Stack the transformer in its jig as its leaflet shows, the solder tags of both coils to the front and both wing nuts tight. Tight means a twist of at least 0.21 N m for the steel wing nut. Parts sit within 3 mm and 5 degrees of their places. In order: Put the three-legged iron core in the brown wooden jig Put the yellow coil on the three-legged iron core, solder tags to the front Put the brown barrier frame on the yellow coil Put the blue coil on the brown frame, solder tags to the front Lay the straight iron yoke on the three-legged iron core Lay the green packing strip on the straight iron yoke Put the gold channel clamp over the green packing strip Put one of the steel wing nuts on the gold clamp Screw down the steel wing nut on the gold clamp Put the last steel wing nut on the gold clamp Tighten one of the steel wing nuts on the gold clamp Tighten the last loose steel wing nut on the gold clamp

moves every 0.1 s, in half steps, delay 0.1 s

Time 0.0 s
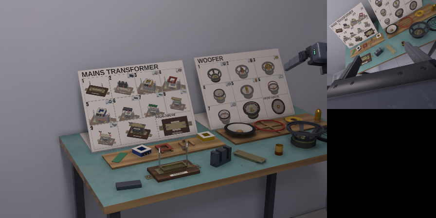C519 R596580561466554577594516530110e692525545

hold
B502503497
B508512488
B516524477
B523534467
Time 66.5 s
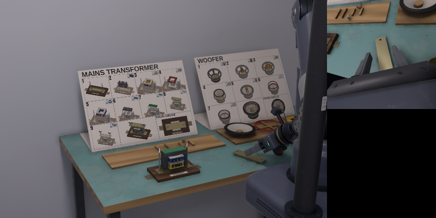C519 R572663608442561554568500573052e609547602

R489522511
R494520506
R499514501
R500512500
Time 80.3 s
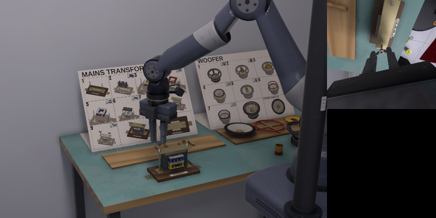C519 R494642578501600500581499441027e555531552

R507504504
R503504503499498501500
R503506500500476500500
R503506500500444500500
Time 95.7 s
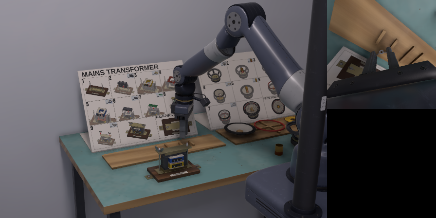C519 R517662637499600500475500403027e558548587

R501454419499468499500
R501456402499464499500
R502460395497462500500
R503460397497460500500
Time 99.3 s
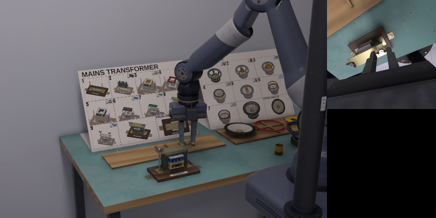C519 R517647589500600499597500524027e566526557

R503500500499604499500
R503500500499608499500
R503500500499610499500
R503500500499608499500
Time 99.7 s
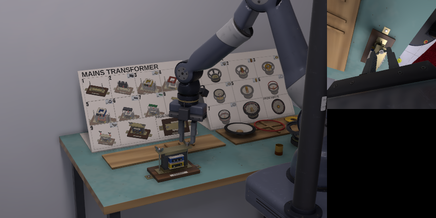C519 R517647589500600499587500451027e565526557

R503500500499608499500
R503500500499608499500
R503500500499610499500
R503500500499608499500
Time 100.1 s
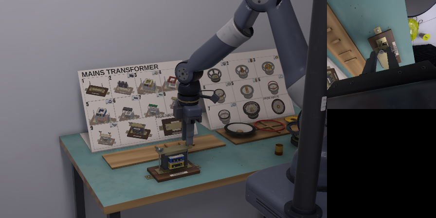C519 R517647589500600499523500403027e566526557

R503500500497608500500
R503500500497608500500
R503500500497610500500
R503500500497610500500
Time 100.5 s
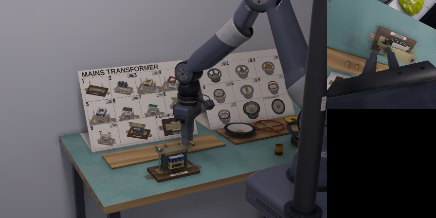C519 R517647589500600500445500417027e565526557

R503500500497608500500
R504500501497600500500
R504500501499564501500
R504500501500522500500
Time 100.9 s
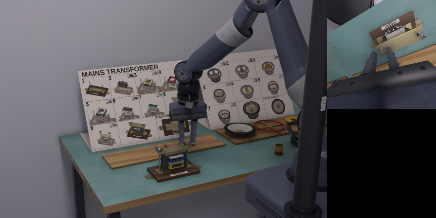C519 R517647589500600499403500478027e565526557

hold
hold
R503498500500500500500
hold
hold
hold
R503498500500500500500
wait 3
R503498500500500500514
R503498500500500500510
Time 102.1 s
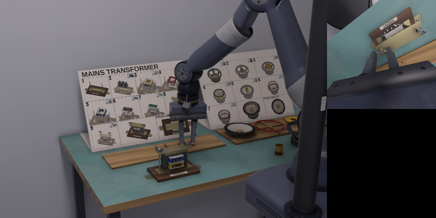C519 R517647589500600499401500483027e565526557

hold
hold
hold
R501500501500470500500
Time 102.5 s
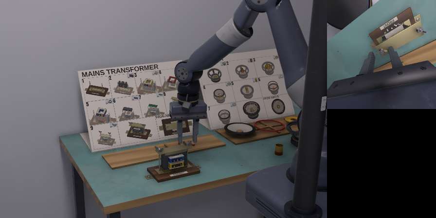C519 R517647589500600499401500483037e565526557

R501500501501426501500
R503500500501398501500
R503498500500392500500
R506502503500422500500
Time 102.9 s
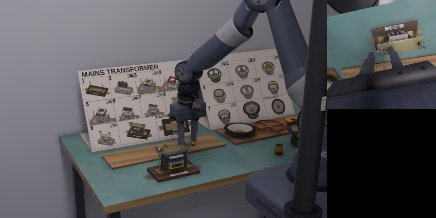C519 R517647589500600499420499440037e565526557

R513506507501466501500
R504506516
R480502526500500500500
R481502537500494500500
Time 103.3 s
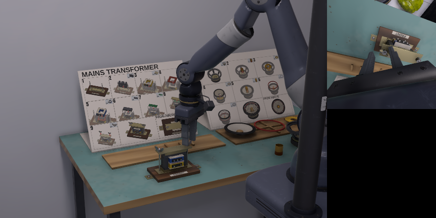C519 R518648591500600499446499416037e565527558

R503500545500484500500
R523500534500478500500
R533498510500476500500
R537498491501476501500
